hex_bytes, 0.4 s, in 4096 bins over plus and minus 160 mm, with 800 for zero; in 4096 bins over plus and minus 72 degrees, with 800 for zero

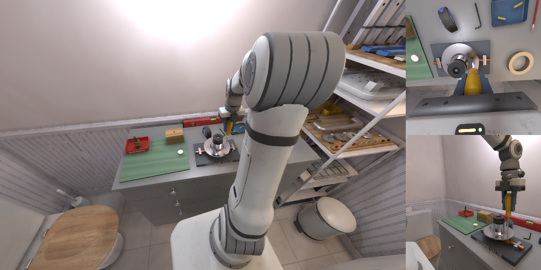R 132 472 523, 0 100 0, 98 0 18, 27. Base. Camera 664, 0 70 71, 100 0 0

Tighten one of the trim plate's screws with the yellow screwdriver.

7F77F280580080194FFFF800800800
